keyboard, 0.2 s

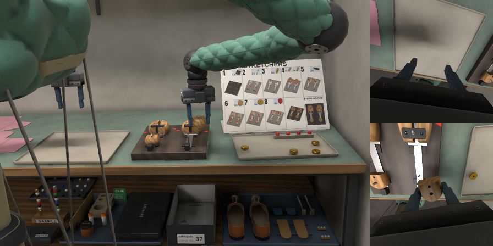R 30 392 1309, 0 100 0, 99 0 16, 51. L -441 335 1413, 0 100 0, 100 0 -9, 70. Base. Camera 507, -1 29 96, 100 5 0

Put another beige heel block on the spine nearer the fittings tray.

R> a30 f8 s3 e9 x10
